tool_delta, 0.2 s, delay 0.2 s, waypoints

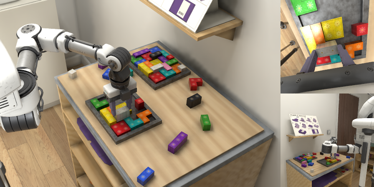R -69 869 918, 0 100 0, 85 0 53, 54. Base. Camera 953, 0 65 76, 100 0 0

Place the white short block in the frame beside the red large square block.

R500500511500500501489 B500500500
